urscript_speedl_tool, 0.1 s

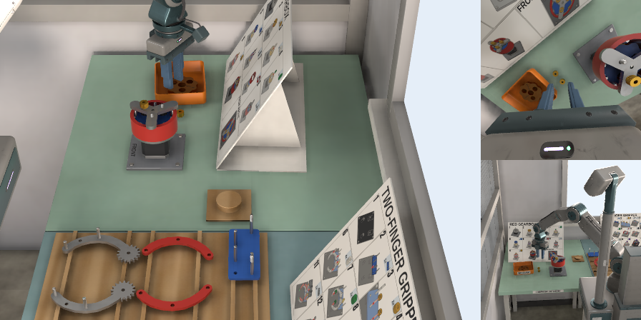R -150 996 1474, 1 100 0, -53 0 -85, 28. Base. Camera 1104, 0 64 77, 100 0 0

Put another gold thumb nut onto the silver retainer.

speedl(in_tool([0.008, -0.043, 0.131, -0.01, -0.01, -1.69]), a=5)
rq_move(191)
set_base([0.000, 0.000, 0.00])
